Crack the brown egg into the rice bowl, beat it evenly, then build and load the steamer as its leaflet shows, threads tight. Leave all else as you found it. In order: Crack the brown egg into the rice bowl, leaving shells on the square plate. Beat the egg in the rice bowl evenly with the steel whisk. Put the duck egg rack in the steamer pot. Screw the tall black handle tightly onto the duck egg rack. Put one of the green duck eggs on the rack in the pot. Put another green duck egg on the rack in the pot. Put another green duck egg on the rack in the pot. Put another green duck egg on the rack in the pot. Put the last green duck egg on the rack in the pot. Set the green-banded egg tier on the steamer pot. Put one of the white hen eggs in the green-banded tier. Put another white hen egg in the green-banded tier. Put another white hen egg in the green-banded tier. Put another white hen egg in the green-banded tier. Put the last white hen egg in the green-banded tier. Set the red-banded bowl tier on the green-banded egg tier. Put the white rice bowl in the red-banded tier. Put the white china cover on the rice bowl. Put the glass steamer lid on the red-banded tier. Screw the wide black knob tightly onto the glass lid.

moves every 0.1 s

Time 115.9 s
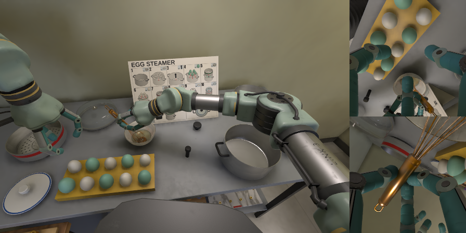C544 R452603353414550506496504400009t500477647i505504644m492504644e567562320 L423584317501600500404501530051t500534646i529484646m471483646e372514270 E504544

R499498532
R472499510
R471500477
R503498467
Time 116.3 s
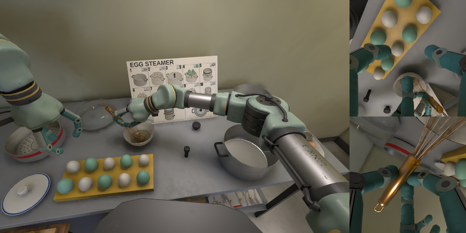C544 R446604354414550505496503400009t500477647i505504644m492504644e559564319 L422584317500600500404501530051t500534646i529484646m471483646e371514270 E504544

R534497485
R529497518
R499499532
R472499510
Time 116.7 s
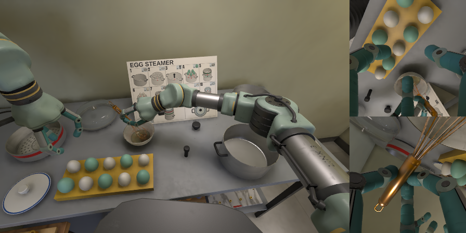C544 R451603360413550505496504400009t500477647i505504644m492504644e563564320 L422583317500600500405500530051t500534646i529483646m471483646e370514271 E504544

R471500477
R503498468
R534497485
R529497518
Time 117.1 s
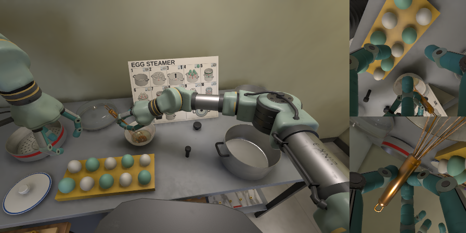C544 R454603353414550506496504400009t500477647i505504644m492504644e566562320 L423584317501600500404501530051t500534646i529484646m471483646e372514270 E504544

R499498532
R472499509
R471500477
R503499468
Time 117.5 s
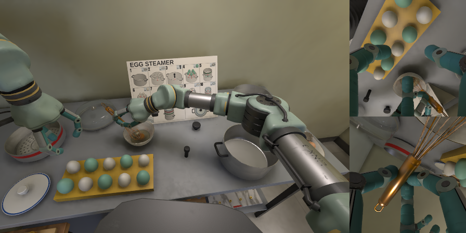C544 R446604354414550505496503400009t500477647i505504644m492504644e560564319 L422584317500600500404501530051t500534646i529484646m471483646e371514270 E504544

R534497485
R529497518
R499498532
R472499510
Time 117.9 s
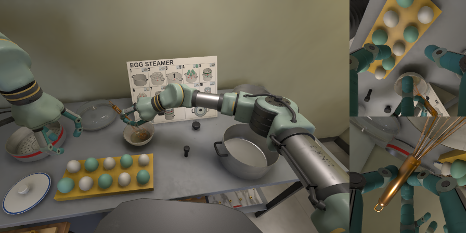C544 R451603360413550505496503400009t500477647i505504644m492504644e563564320 L422583317500600500405500530051t500534646i529483646m471483646e370514271 E504544

R471499477
R503498468
R533497485
R529498518
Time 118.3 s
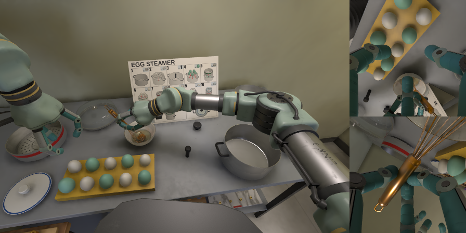C544 R454603353414550506496504400009t500477647i505504644m492504644e566562320 L423584317501600500404501530051t500534646i529484646m471483646e372514270 E504544

R500499532
R475499511
R474499481
R492498475
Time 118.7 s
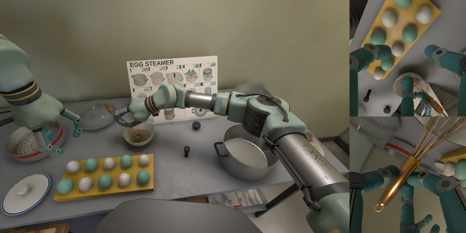C544 R447604355414550505496503400009t500477647i505504644m492504644e560564319 L422584317500600500404501530051t500534646i529484646m471483646e371514270 E504544

R511497490
R517497504
R511498504
hold
